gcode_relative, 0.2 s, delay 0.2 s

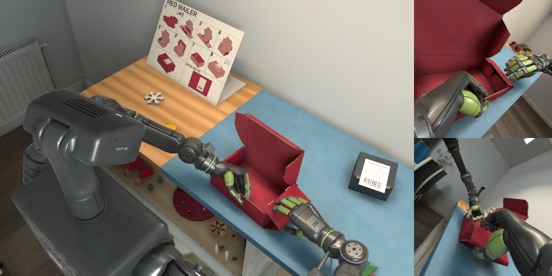R 457 -193 932, 14 67 -73, 6 73 68, 51, tips 15 13 124, 21 80 125, 4 80 125, -12 80 122, -27 83 109. L 451 -63 909, -34 -78 -52, -93 34 10, 0, tips 18 -34 124, 21 -47 124, 4 -46 124, -12 -45 120, -27 -49 109. Base. Camera -141 -454 1893, 51 47 -72, 68 -74 0

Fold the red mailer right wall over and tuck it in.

T1 G91 G1 X0.2 Y1.2 Z-4.9 A0.5 B0.0 C1.0 S51.3
T2 G91 G1 X0.0 Y0.0 Z0.0 A0.0 B0.0 C0.0 S0.1
